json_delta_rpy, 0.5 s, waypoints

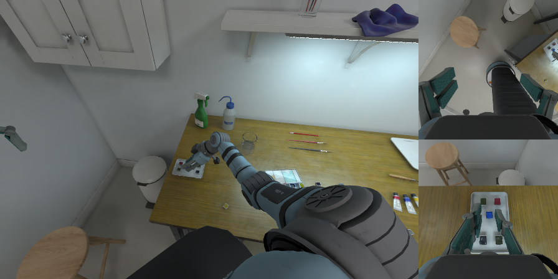R 536 -247 45, 44 43 -79, 70 -71 0, 27. L 553 212 395, 0 0 -100, 0 -100 0, 120. Camera 87 -47 694, 57 -41 -71, -58 -81 0

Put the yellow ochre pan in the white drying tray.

{"right": {"position": {"x": -180.0, "y": -26.4, "z": 15.5}, "rotation": {"roll": 2.9, "pitch": 7.0, "yaw": -22.7}, "grip": 0.30}, "left": {"position": {"x": -0.2, "y": -0.2, "z": 0.1}, "rotation": {"roll": 0.0, "pitch": -0.1, "yaw": 0.0}}}
